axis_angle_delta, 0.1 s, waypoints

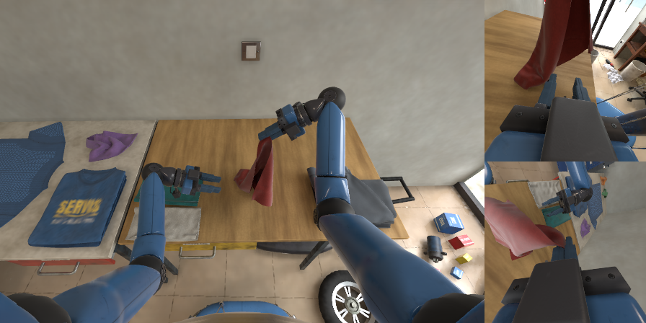R 597 -68 1153, -9 82 -56, 11 57 82, 5. L 535 93 967, 4 -93 -37, -100 -4 -1, 35. Base. Head 0 52. Camera 101 0 1650, 62 0 -78, 0 -100 0

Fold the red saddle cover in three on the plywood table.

right position: 0.4 0.1 -0.2; rotation: 0.09 0.85 0.52 0.3; gripper: 0.0
left position: 0.3 0.0 -0.2; rotation: 0.23 0.68 0.69 0.4
base: 0.1 0.0 0.0
head: -0.1 0.1
